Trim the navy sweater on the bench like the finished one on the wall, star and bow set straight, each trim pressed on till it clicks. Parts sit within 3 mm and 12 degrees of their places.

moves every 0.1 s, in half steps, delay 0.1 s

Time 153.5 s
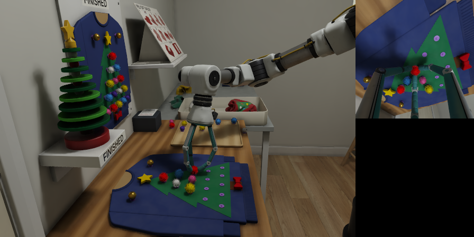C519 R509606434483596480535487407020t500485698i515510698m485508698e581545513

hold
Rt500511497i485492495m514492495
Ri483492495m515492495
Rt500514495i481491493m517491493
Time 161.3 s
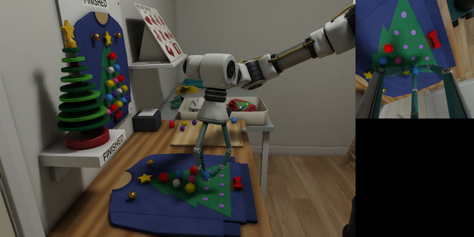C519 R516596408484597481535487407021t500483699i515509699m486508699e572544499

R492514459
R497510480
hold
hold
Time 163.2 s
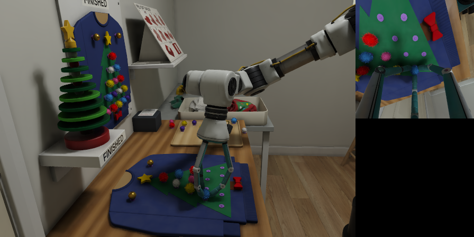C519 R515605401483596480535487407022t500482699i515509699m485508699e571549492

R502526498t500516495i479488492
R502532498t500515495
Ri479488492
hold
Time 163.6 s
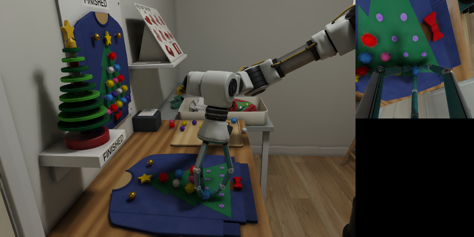C519 R515606401482596479536487407021t500483698i514509698m485508698e571549492

hold
R500516498
R500504498
R500496496
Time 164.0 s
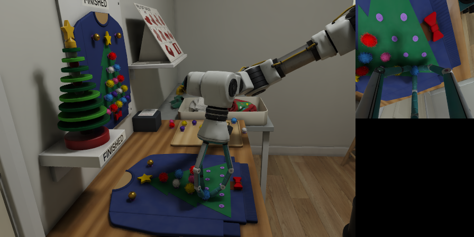C519 R515606401482596479536487408021t500483698i514509698m485509698e571549492

R502492496
R502492496
hold
hold
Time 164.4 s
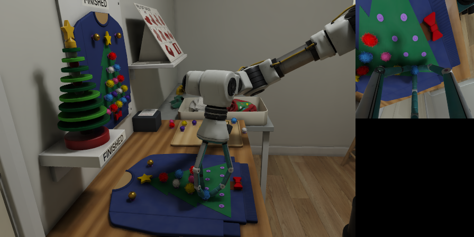C519 R515605401483597480535487407020t500483698i515508699m486508698e570549491

R502496498t500512497i484491494m515491495
R502494498t500504499i494497498m505497498
R502476502500502500500t500499500i500501500m499500500
R499454512i501501500m499501500
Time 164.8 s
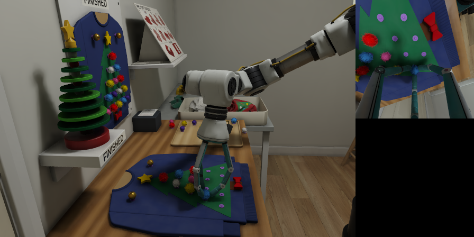C519 R515605401483597480535487407022t500482698i515508699m485508698e571549492

R497442544500504500500t500498500i502501500m498501500
R493448582500506500500t500496500i505503500m495503500
R491464614500508500500t500496501m495503501
R490480632500510500500t500497501i503502501
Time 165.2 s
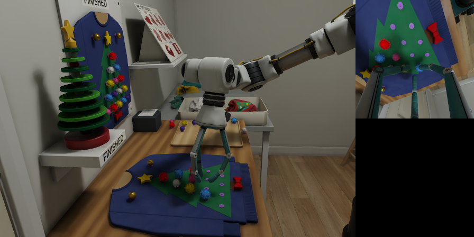C519 R514597409483596480533487407029t500479698i518511699m482510698e571545496

R490492638502510500500t500498501m498502501
R488496640502510500500
R488498640502510500500t500499500i501500500
R488498640500510500500
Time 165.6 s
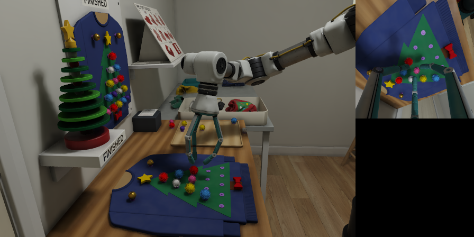C519 R512595429482597481528487405034t500477699i521512700m479512699e579543511

R488498642500510500500
R490498642500510498500
R488498642500510500500
R488498640500512500500
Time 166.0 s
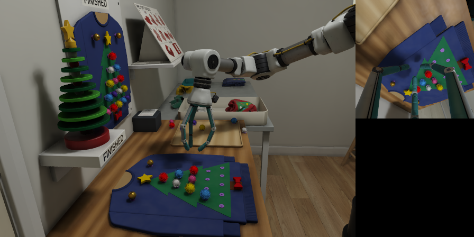C519 R510595452481597482523487404035t500476699i521512700m479512699e589540524

R488496640502512500500
R490498640502510500500
R488496640502510500500
R488498642500510500500
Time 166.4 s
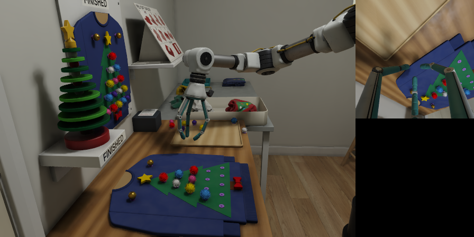C519 R507595479480597484516487402036t500476699i521512700m479512699e598537533

R488498642500510500500
R488498642500510500500
R490496640502512500500
R490496640502512502500
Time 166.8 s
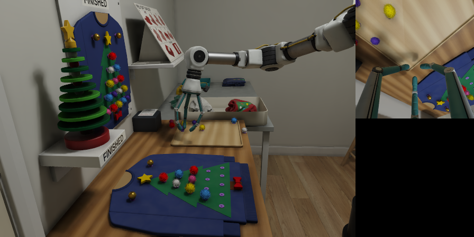C519 R504596502479597484511486402036t500476699i521512700m479512699e604534538

R488500640502510502500
R490508636502510500500
R491520616502508500500
R493534590502508500500
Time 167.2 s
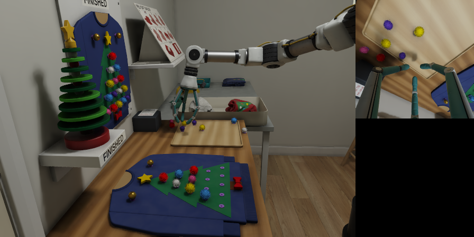C519 R502596526478597486505487401036t500476699i521512700m479512699e607531540

R497542554
R498542526
R502528508
hold
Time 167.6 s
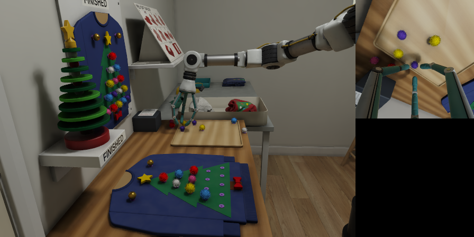C519 R501603535478597487502487401036t500476699i521512700m479512699e607532540

hold
R502498498
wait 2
R504510498t500501500i497499500m502499500
R506520498t500506499i492496498m507496498
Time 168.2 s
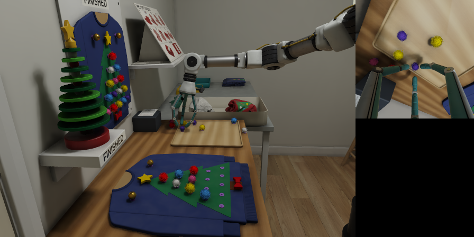C519 R501605535478597487502487401036t500476699i521512700m479512699e607533540

R508522498t500504500i496498500m504498500
R504516498t500508500i496498500m503498500
Rt500503501i497499501m502499501
Rt500504500i496498500m503498500
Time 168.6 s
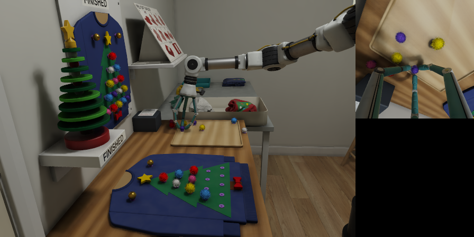C519 R502608536478597487502487401024t500482699i516509699m484509699e608534540

R502498496t500501500i499499500m500499500
Rt500505498i495497498m505497498
Rt500509497i489494496m511494496
hold
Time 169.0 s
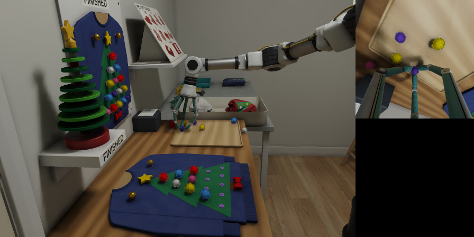C519 R502608536478597487502487401020t500485699i514508699m485508699e608534539

R502484496t500507498i490494496
R502462496
R503440478500498500500
R507426448500496500500t500505498i493496497m509496497
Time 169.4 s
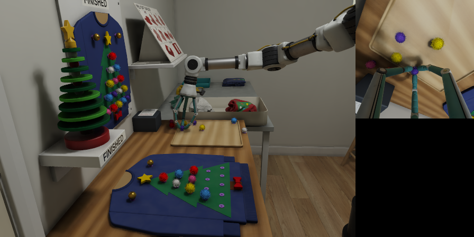C519 R502607535478597487502487401017t500486699i512507699m486508699e608534540

R511434411500492500500t500504499i495497498m507497498
R515452385500492500500
R518474367500490500500i494497498m506496498
R518488361498488500500
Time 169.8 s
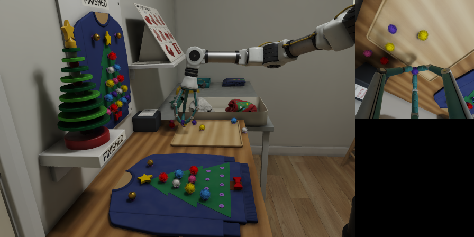C519 R503597524478597487505488401017t500486699i513507699m486509699e608531541

R519494357498488500500
R519496357498488500500
R519498355500488500500
R519498357500488500500
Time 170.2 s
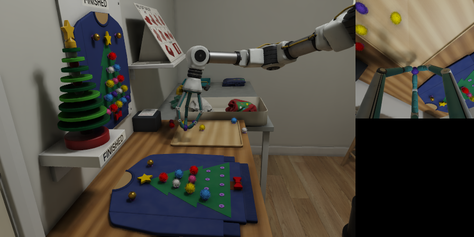C519 R506595501479597485512487401017t500486699i513507699m486508699e606533539

R517498355500488500500
R517496357498488498500e454514465
R519496357498488498500
R519496357500488500500
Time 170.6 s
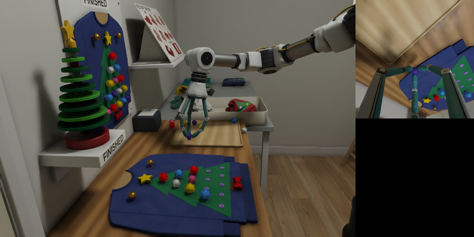C519 R509596478480597484518487402017t500486699i513507699m486508699e599537534

R519498357500488500500
R519498357500490500500
R516498359500490500500
R519498357498490500500i494498498
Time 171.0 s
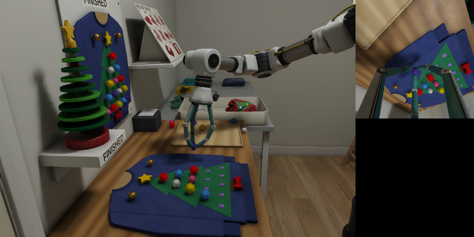C519 R511595455481597483524487404017t500486699i513507699m486508699e590539526

R519498357500488500500
R518498359500488500500
R518500367500490500500
R515504385500492500500
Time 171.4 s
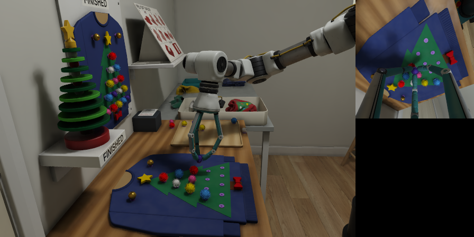C519 R514596432483597481530487406017t500486699i512508699m486508699e580543514

R511510411500492500500
R508518438
R506518462
hold
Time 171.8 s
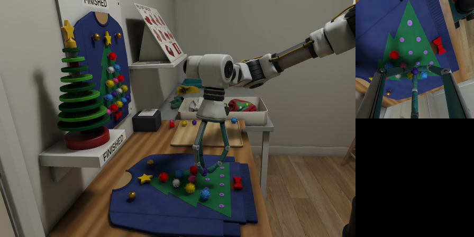C519 R516597415484597481534487407017t500486699i512508699m486508699e574545503

hold
R502500496
hold
hold
R504518500
